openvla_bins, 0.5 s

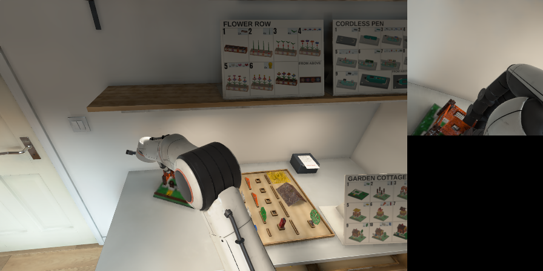R -176 172 961, 4 79 61, 28 -60 75, 0, tips 21 57 176, 32 76 177, 8 75 178, -14 61 79, -31 59 72. Base. Camera 823, 0 -84 -54

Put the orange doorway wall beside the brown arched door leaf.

129 129 131 126 127 129 0 128 128 128 128 128 128 128 128 128 128 128 128 128 128 128 128 128 128
